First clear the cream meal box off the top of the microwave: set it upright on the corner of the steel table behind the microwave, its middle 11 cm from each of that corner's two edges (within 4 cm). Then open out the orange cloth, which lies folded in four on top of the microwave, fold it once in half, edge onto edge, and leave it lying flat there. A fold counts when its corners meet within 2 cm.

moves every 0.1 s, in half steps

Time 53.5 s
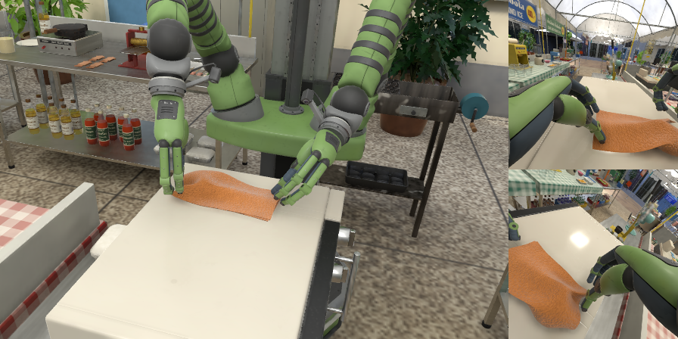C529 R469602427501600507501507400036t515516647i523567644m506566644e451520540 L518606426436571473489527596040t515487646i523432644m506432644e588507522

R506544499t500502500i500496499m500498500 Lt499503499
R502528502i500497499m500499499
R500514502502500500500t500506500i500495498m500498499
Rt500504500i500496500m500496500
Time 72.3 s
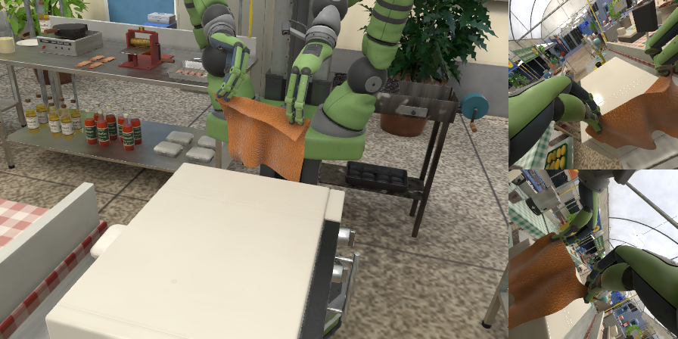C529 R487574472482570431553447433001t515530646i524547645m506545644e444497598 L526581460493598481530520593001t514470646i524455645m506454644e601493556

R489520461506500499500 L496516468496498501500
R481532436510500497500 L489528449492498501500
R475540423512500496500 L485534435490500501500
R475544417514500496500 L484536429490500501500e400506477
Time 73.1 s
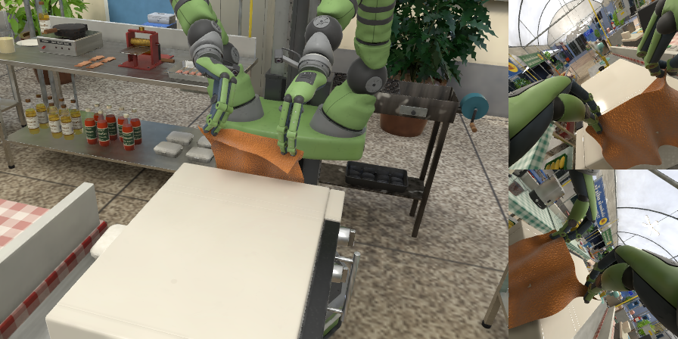C529 R481586451484578440551454427001t515530646i524546645m506545644e436505574 L521591441491596473529528591001t514470646i524455645m506454644e577495549

R473536409514500496500e466556414 L484528424486500504500
R473532405514500496500e485550417 L483522422485500506500
R473526405514500496500e505540421 L481518420483500506500
R473522403514500496500e530530423 L481514418481500507500
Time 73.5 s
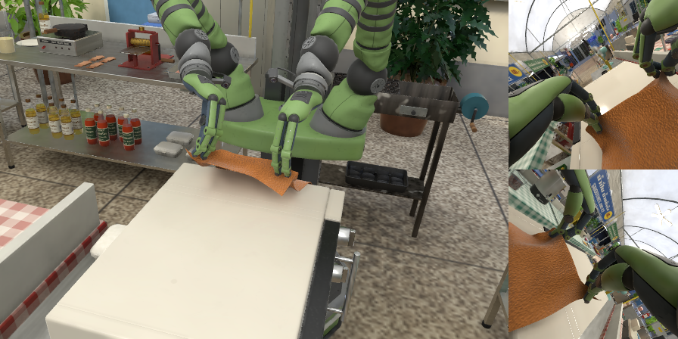C529 R478592438485582445551459424001t515530646i524546645m506545644e433513561 L519595430490594467528534590001t514470646i524455645m506454644e577500537

R473518403514500496500e550522425 L481510418479500507500
R472518401513502494500e572516424 L481510418479500507500
R472516401514502496500 L481510418479500507500
R472514401514502496500 L481512418481500507500
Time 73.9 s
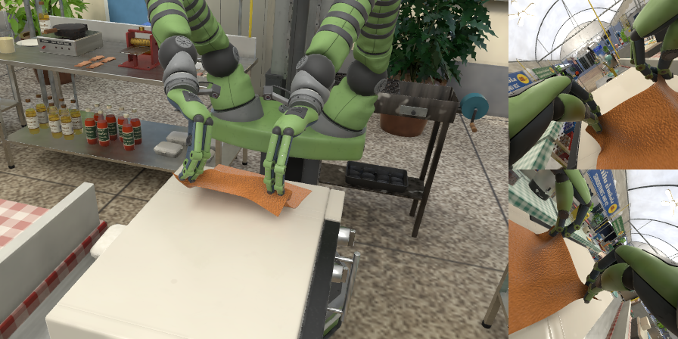C529 R473596421488588453549465420001t515530646i524546645m506545644e443515550 L514597415486589456527546585001t514470646i524455645m506454644e577506525

R473510403512500496500 L483510420481498507500e504550425
R478506414510500499500 L486508429483498506500e511548430
R483504432508500499500 L490506443485498506500e518544439
R488504457 L493504465
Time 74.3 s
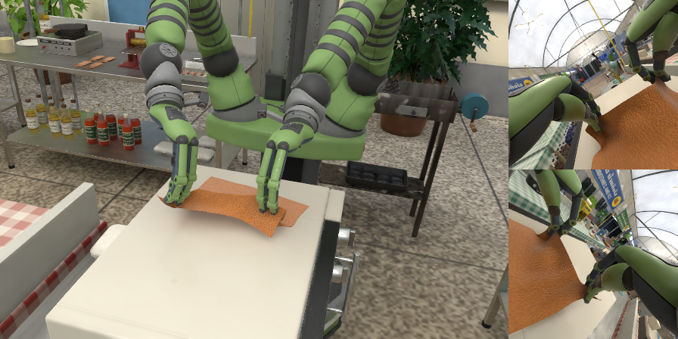C529 R470598406490591460549469418001t515530646i524546645m506545644e460520537 L511599403484584448525555580001t514470646i524455645m506454644e577513515

L500502482494500503500
hold
hold
L504500497
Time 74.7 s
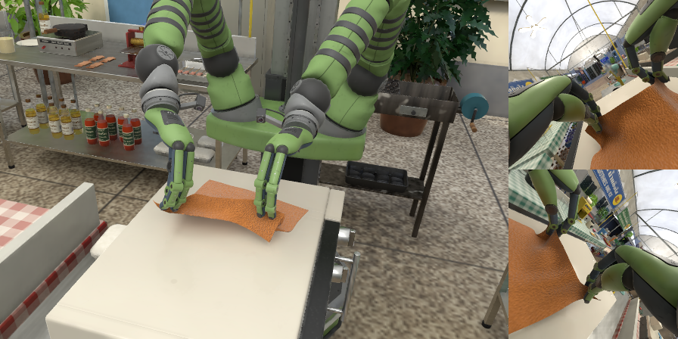C529 R469598403490591461549470418001t515530646i524546645m506545644e463522535 L510599401483582446525557579001t514470646i524455645m506454644e578514512

hold
R500504502502500500500 L505506503
R501514506506500499500 L506518513
R501524508510500497500 L509528521506500497500
R501528510516502496500 L509530521515500494500
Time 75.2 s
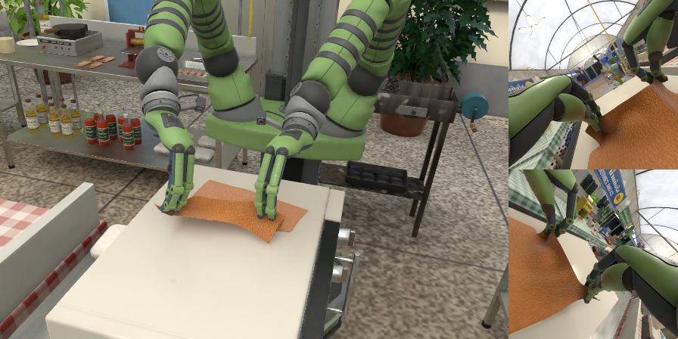C529 R469600404490592463548472417001t515530646i524546645m506546644e464523534 L511601402483583446525556579001t514470646i524455645m506454644e579515512

R501524508521504493500 L506526515527498490500
R501520506525504493500 L504520512535498489500
R501518504525506493500 L503522506537498489500
R498512502524506495500 L503518504533500489500e383502542
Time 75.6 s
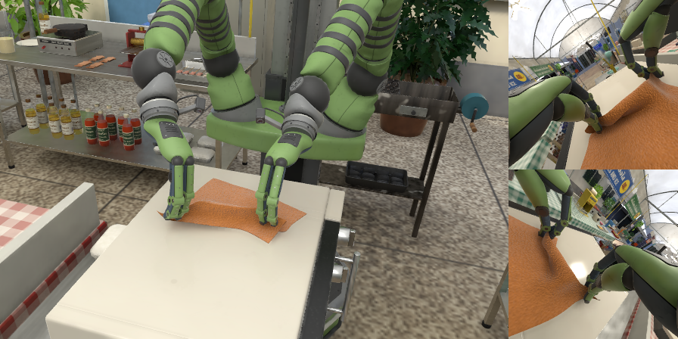C529 R470604405494597475546481413001t515530646i524546645m506546644e470526530 L512606405488591461527541587001t514469646i524454645m506454644e573513515

R498506502520506497500 L500508502525502493500
R498504500516504500500 L500506500521502493500
R498504498514504500500 L498500498518500496500
R498504498512504500500 L497498496515500494500m500506498e347560545
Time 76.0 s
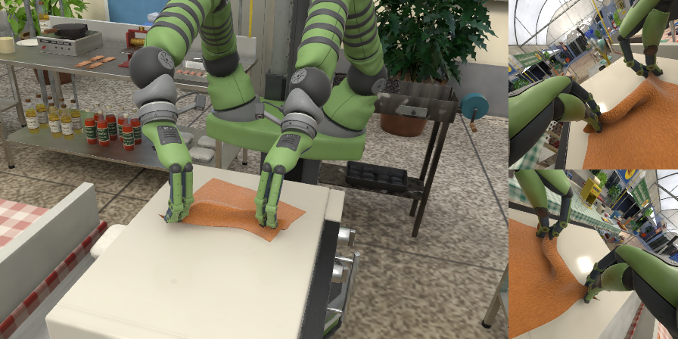C529 R470606405494599485543489410001t515530646i524546645m506546644e475531526 L512607406491596474529527592000t514468646i525453645m506453644e549516524

R498504498514506498500 L497498496519500493500
R499504496522508499500 L497500494529500490500i496512495
R499506494528508498500 L497502494539500487500
R499508494530510500500i497489495 L499506492544500484500
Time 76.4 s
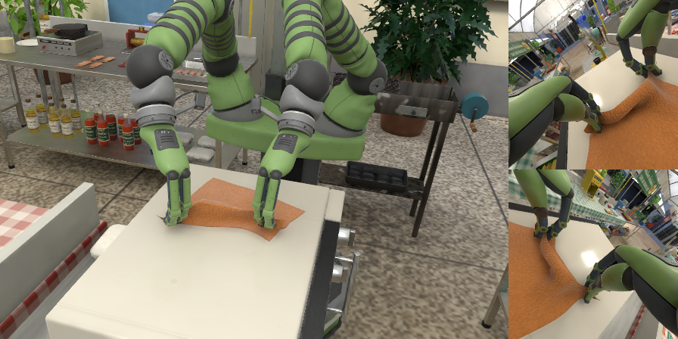C529 R470607405495600497540499408001t515530646i524546645m506546644e477537522 L511606405495599488530513595000t514469646i524454645m506454644e531527526

R497508496526510498500 L501508494542500484500
R500504498522508499500t501514499 L503508495535498487500
R500504500516504500500 L504508499525498491500
hold
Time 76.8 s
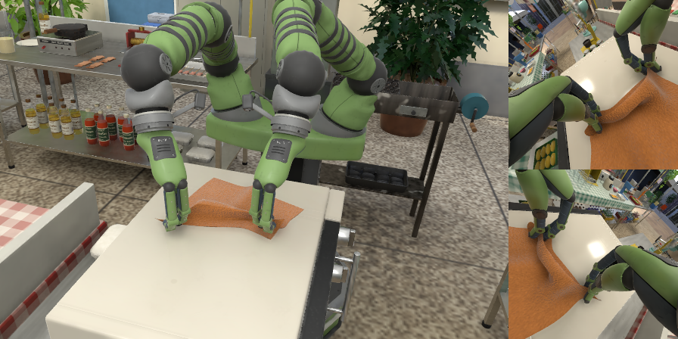C529 R470607405496599510535511407001t515530646i525545645m506546644e476549515 L511607405503600509529491595000t514469646i524454645m506454644e528537518

L504508501508500497500
hold
hold
hold
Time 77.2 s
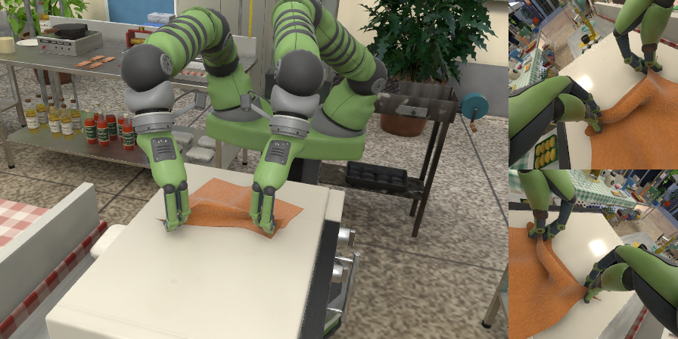C529 R470607405495599512535513407001t515530646i525545645m506546644e475551514 L511607405504599512529488595000t514469646i524454645m506454644e529539517

R498496502494500499500 L504496501492504503500
R496492503488502498500 L502486498485506506500
R494482503480502499500 L501468494473510510500
R492476503473502498500 L498456488463512513500
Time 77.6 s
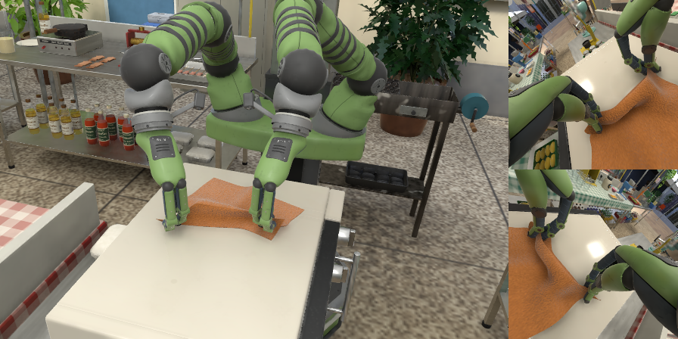C529 R469607404496600508534508406001t515530646i525545645m506546644e477546517 L511605404501600505532494595000t514470646i524454645m506454644e529536519

R490472501467502498500 L496454482456514516500
R488474500464502501500 L493462475454512518500
R487482496466504503500 L492478469458512518500
R489488495470504504500 L491490467462510515500
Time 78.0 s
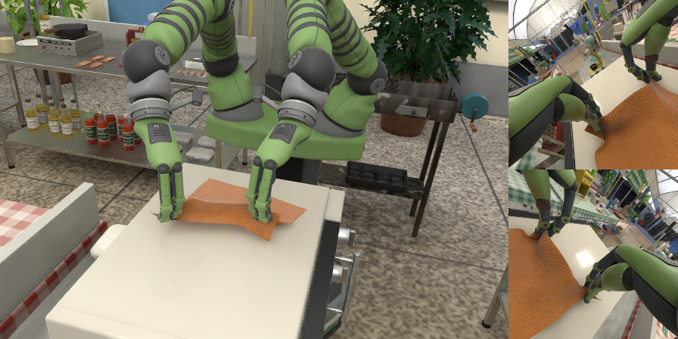C529 R468603403496599489533491406001t515530646i525545645m506546644e477534524 L509599399491598482538520590000t514469646i524454645m506454644e536526523

R491494493474504503500 L492498469466508515500
R491496495478504505500 L492498473471506512500e591472459
R494498497482504504500 L495498478477504511500e572486464
R494498497486502504500 L496504482481504509500e525504476
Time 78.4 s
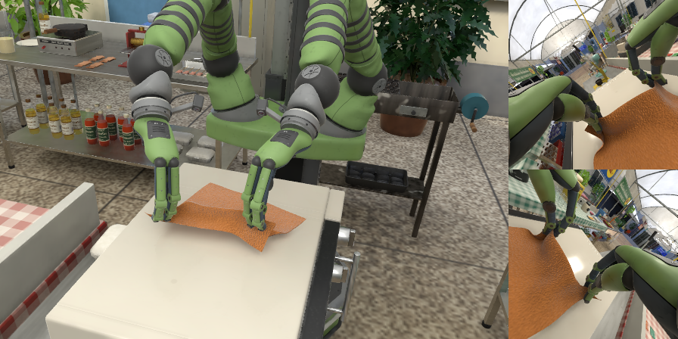C529 R466602401494597476531479407001t515530646i525545645m506546644e475529528 L506599393483593467540537584000t514469646i524454645m506454644e550520518

R494498497488502502500 L496506482483504508500e485518490
R494498497488502502500 L495506480481504509500e455530498
R494500497488502502500 L495502480481504509500e444536502
R496500499488502504500 L496500482481504507500e450536501
